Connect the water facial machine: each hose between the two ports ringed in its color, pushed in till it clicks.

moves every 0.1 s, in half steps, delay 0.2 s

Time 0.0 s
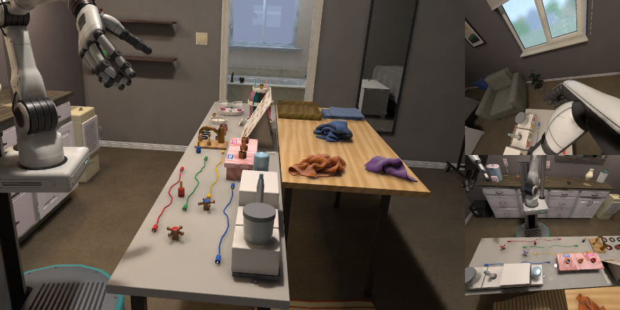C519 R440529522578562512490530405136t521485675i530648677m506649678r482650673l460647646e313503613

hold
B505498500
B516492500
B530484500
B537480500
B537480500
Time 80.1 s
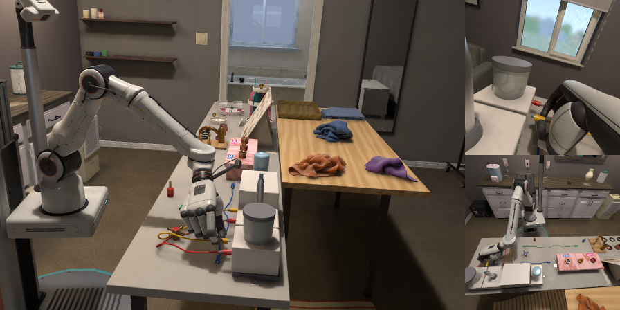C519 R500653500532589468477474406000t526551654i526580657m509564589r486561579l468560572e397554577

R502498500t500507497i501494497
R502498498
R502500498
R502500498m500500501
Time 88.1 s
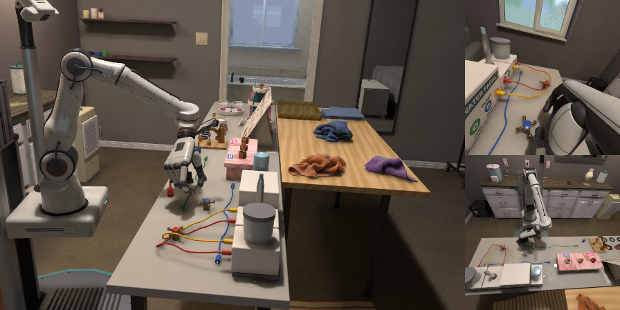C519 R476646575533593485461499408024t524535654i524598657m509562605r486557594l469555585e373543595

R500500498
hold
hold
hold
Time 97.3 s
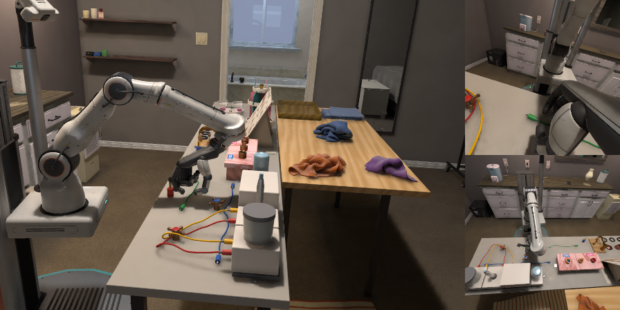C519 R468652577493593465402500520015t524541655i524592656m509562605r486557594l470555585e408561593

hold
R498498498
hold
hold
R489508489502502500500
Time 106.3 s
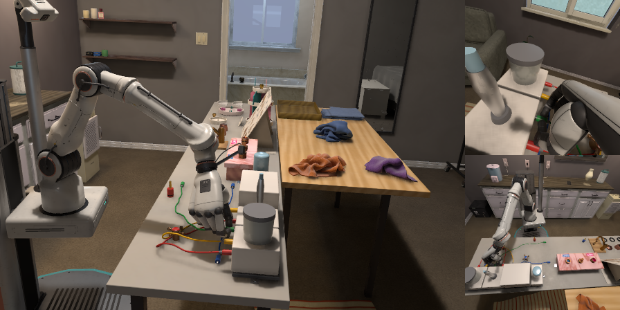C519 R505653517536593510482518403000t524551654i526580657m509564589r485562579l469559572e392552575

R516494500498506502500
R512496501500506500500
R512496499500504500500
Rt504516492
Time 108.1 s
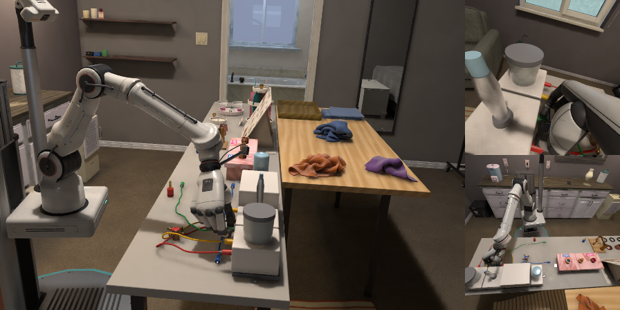C519 R506653517535593508477517404000t523550655i527579657m509564589r485562579l469559572e394553576

Rt500498500i499502500l501500500
Rt500494501i499507500m500499503r500499502l501499501
R498498500t501492500i499510500m500499508r500500505l500500504
Rt501494500i499507500m500497511r500498506l501498505
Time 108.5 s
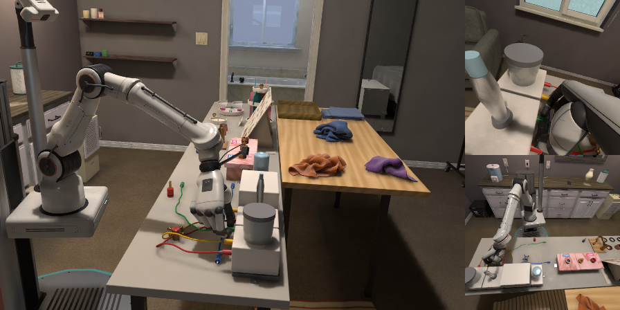C519 R506653517535593508476517404005t523547655i525583657m509564590r485561579l468559572e394553575

Rt501499500m500498510r500497510l501497508
Rt501502500m499500508l501498505
Rr500500504l500500504
Rm500501503r500500503l501500502
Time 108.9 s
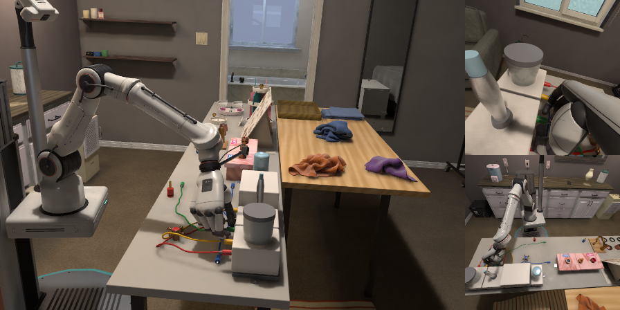C519 R506653517535593508476517404012t524542655i525590657m509561602r485558590l469556580e394553575

Ri500499500m500500502l501500502
Rl501500502
Rr500499502l501500502
R496496500
R484484500l501499501
R470470504
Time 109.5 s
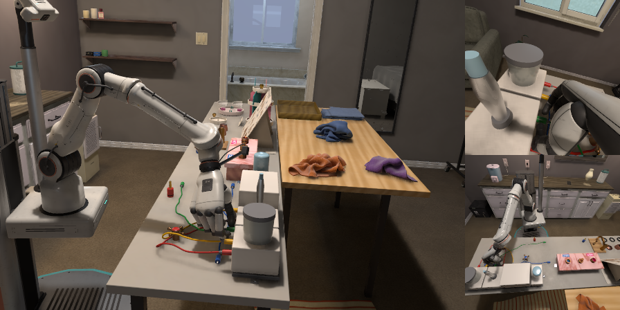C519 R506653517535593508477517404011t524544655i525590657m509561605r486558593l469556584e394552576

R461462525498490500500
R460462551496480498500t500497500i500502500
R467472576494472499500
R479486591494466499500
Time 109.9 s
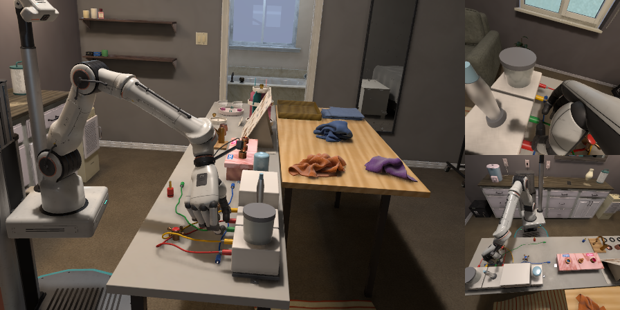C519 R500647520535593509481516403011t525544655i525590657m509561605r486557594l470556584e384547579

R485494598494464499500
R485492598492464499500
R487494596494464499500
R489496596494464499500
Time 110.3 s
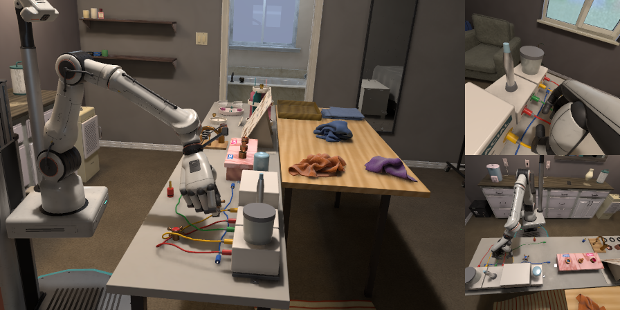C519 R495644540534593512506510401015t524541655i525592657m509562605r486557594l470556584e371542586

R493498597494464497500
R497500597496462496500
R501504595496462496500
R505504596496464496500
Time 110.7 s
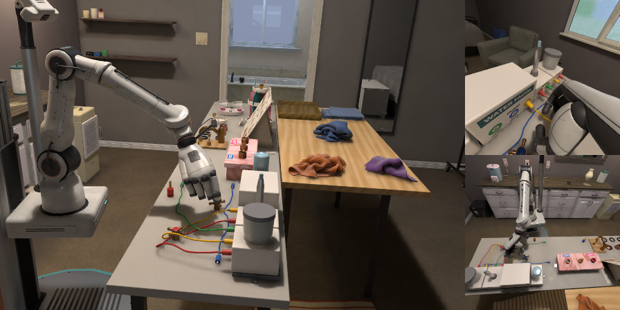C519 R493644564532594515536503407015t524541655i525592657m509562605r486557594l470556584e363541589

R507508596498464496500
R511510593497462494500
R517512595497462494500
R519514594497462494500
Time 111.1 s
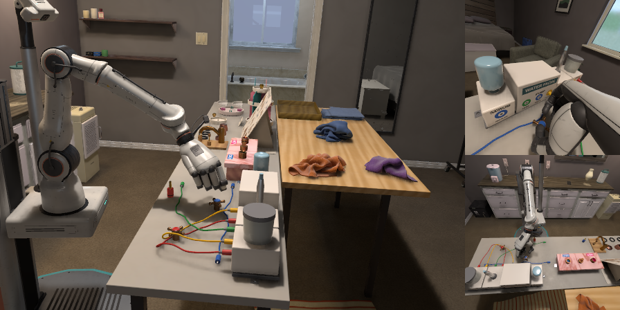C519 R494645582530594519557498418015t524541655i525592657m509562605r486557594l470556584e360540590

R521516594497462492500
R523516592497464492500
R522514588497466494500
R522512580499468494500
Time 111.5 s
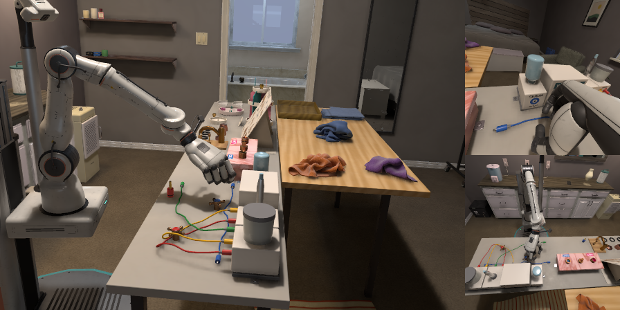C519 R499649606528593524580492440015t524541655i525592657m509562605r486557594l470556584e365541592

R515510561499476494500
R511508541500484496500
R506500519502492498500
R502498504502496498500
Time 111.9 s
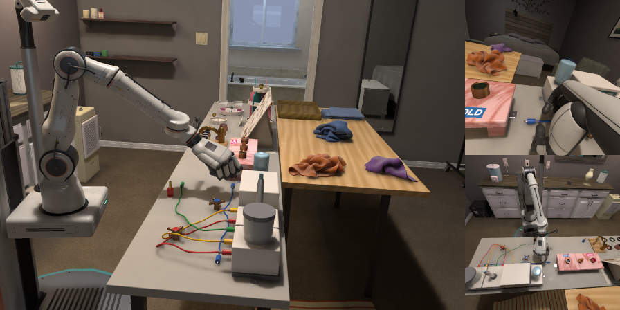C519 R503652620526593526589488456015t524541655i525592657m509562605r486557594l470556584e370542594

hold
hold
R510508497503502506500
R519520494505502509500
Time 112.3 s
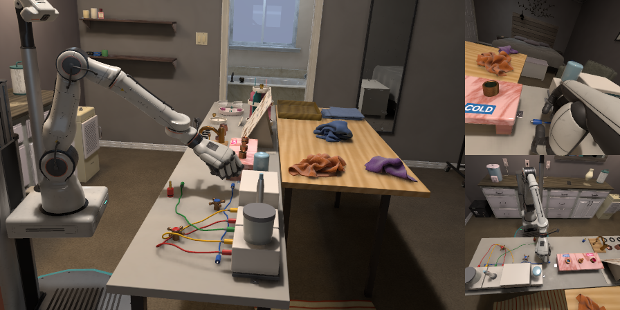C519 R503652621526593527590488458015t524541655i525592657m509562605r486557594l470556584e370542594

R525532491508502513500
R525536491508502513500
R517536494505502509500
R506532497
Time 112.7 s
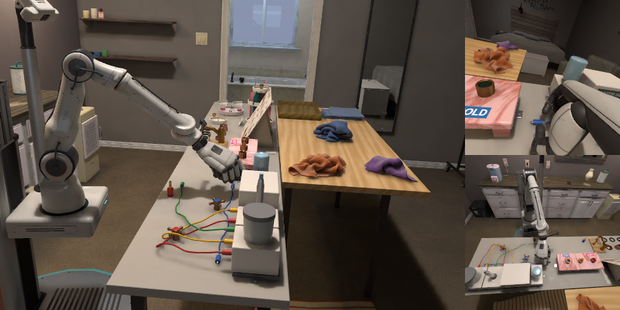C519 R507657620519593531590497456015t524541655i525592657m509562605r486557594l470556584e379545595

R500522498500500500500
R500512498
R498504498
hold
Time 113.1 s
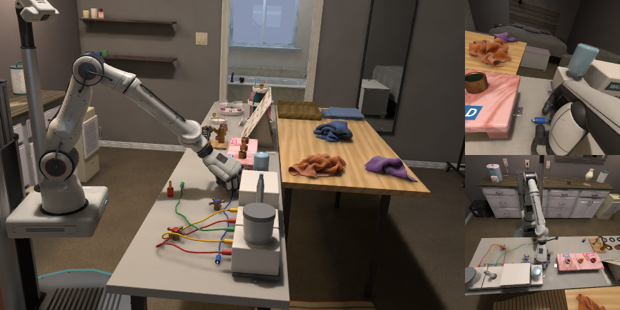C519 R509664620516593532590500456015t524541655i525592657m509562605r486557594l470556584e383546595

hold
R498500500
R498504500
R498508498
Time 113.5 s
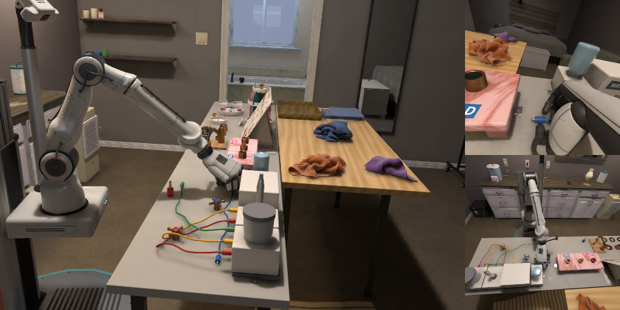C519 R509664620516593532590500456015t524541655i525592657m509562605r486557594l470556584e383546595

R498498498
Ri499501500
hold
hold
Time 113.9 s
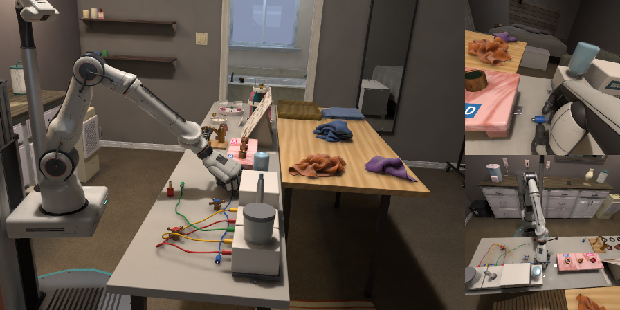C519 R508664620516593532590500456015t525541655i524593657m509562605r486557594l470556584e383546595

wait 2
R500500500
Rt499503500i500497500
Rt500505500i501495500
hold
Rt500503500i501495500
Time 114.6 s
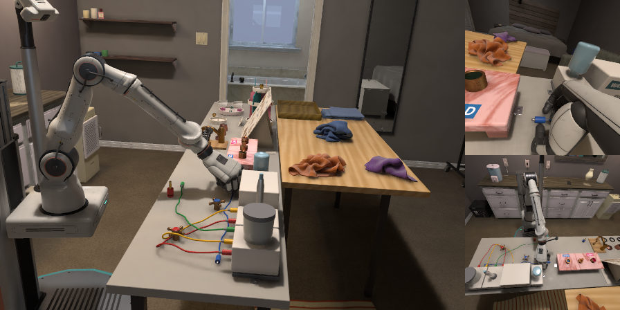C519 R509664620516593532590500455013t524542655i524592657m509561605r486557594l470556584e383546595

Ri500495500
R498500500t500502500i500495500
Rt500502500i500495500
Rt500503500i501495500
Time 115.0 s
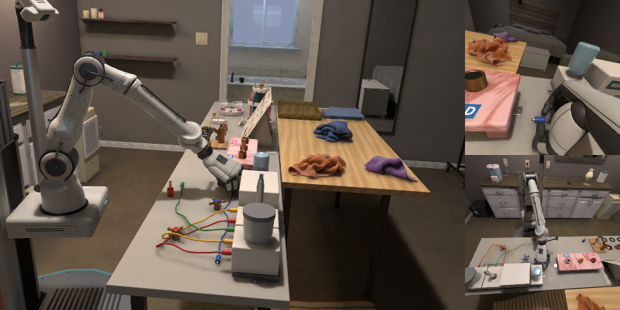C519 R509664620516593532590500455006t524546655i525586657m509561605r486557594l470556584e383546595

Rt500504500i501495500
R498500498t500499500i500499500
Rt500505498i500495497m500500498r500500498l500500499
Rt501510495i502489494m500500496r500500496l501500496
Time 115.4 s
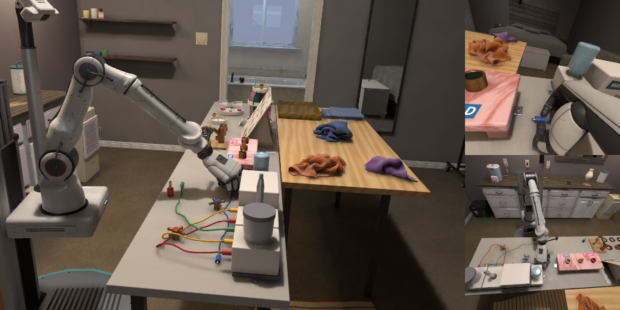C519 R509664620516593532590500456002t525548655i526581657m509561605r486557594l470556584e383546595

R498498498t502516492i503485491m500500495r500500496
R498480498m500500495r500500496l501501496
R498460500t501512495i502490495m500500495r500500496l501501496
R492446501500498500500t500510497i501493498m500500496r500501496
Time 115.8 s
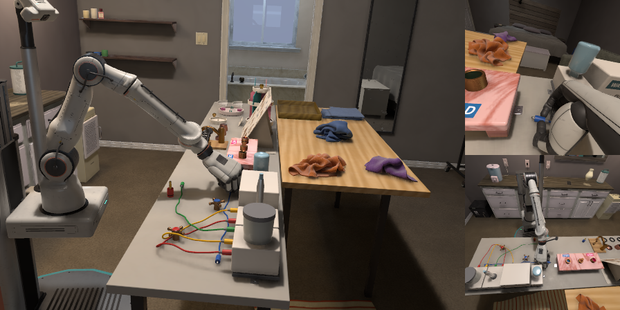C519 R508664620516593532590500456000t525549654i526579655m509562601r486557590l470556581e382546595

R484442504500494500500t500507498i501495499m500500496r500501496l500501497
R479440507500492500500t500507497m500500496r500501496l500501497
R473442511500492500500t500508496i501493496m500500496r500501496l500501497
R471448528500490500500t501509495i501491495m500500496r500501496l500501497
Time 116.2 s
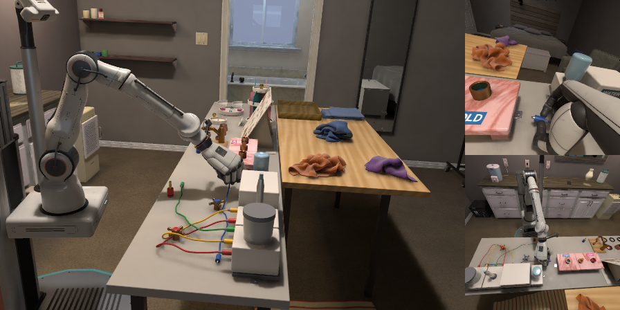C519 R506651620515593533591500459000t525550655i527580657m509562595r486558585l470557576e374543594

R473456543500490500500t501511495i501490495m500501497
R477464563500490502500t501513494i502489494r499502498l500501498
R481474577502490502500t501514493i502487493m500502498r499502498
R483482591502490500500t502516492i503486492l500501499
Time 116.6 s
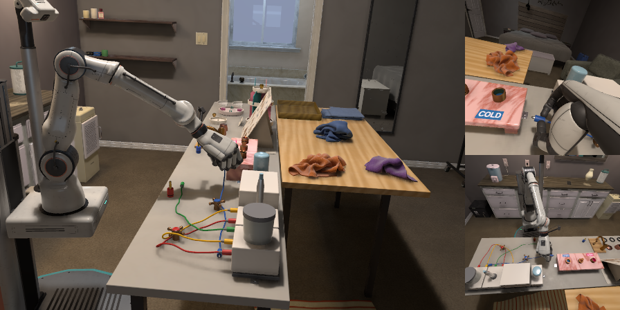C519 R501642627514593533593499464000t525550654i526579656m509562591r486558581l469558573e367541594

R483488597500490500500r500502499
R486492600500490502500t502517492i503485493
R488494604502490502500
R488496606502490500500
